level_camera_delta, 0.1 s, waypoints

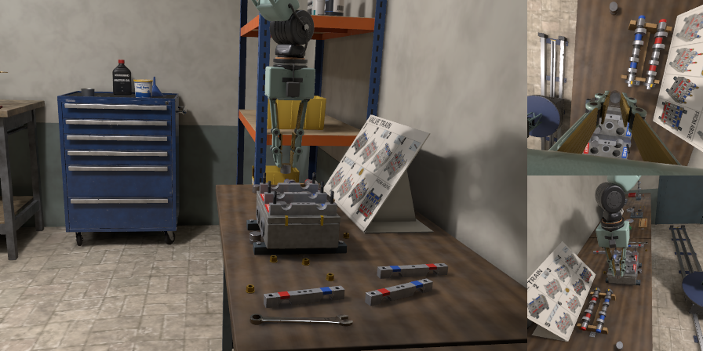R 70 252 1278, 0 100 2, 99 -1 13, 26. Base. Camera 427, 1 23 97, 100 -3 0

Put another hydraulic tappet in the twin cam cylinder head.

R517491450498501500491
